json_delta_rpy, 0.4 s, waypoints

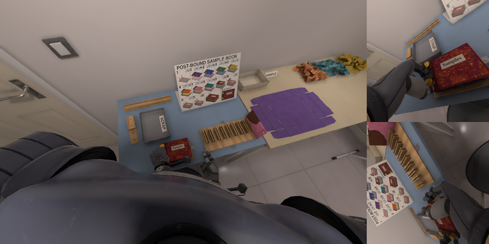R 263 -62 125, 82 58 3, 26 -33 -91, 16, tips 15 32 125, 24 62 125, 7 63 126, -9 40 66, -21 39 59. L 208 139 76, 0 0 -100, -77 -64 0, 18, tips 15 -30 124, 23 -64 125, 6 -64 125, -10 -41 62, -21 -39 56. Base. Head 13 63. Camera 111 14 735, 44 11 -89, 23 -97 0

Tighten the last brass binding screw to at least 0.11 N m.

{"right": {"position": {"x": 0.2, "y": 1.0, "z": -0.1}, "grip": 0.17, "thumb": {"thumb_x": -0.1, "thumb_y": 0.1, "thumb_z": 0.0}, "index": {"index_x": -0.1, "index_y": -0.4, "index_z": 0.0}, "middle": {"middle_x": -0.3, "middle_y": -0.2, "middle_z": -0.1}, "ring": {"ring_x": 0.0, "ring_y": 0.0, "ring_z": 0.1}, "little": {"little_x": 0.2, "little_y": 0.0, "little_z": -0.2}}, "left": {"position": {"x": 1.3, "y": 0.1, "z": -0.2}, "rotation": {"roll": -0.1, "pitch": -0.3, "yaw": -43.3}, "grip": 0.04, "thumb": {"thumb_x": 1.0, "thumb_y": -9.0, "thumb_z": -2.6}, "index": {"index_x": -0.8, "index_y": 4.5, "index_z": -1.6}, "middle": {"middle_x": -0.1, "middle_y": 4.2, "middle_z": -1.6}, "ring": {"ring_x": -0.5, "ring_y": 0.0, "ring_z": -4.0}, "little": {"little_x": 0.0, "little_y": -0.8, "little_z": -3.7}}, "base": {"forward": -0.1, "left": 0.1, "turn_left": 0.0}}
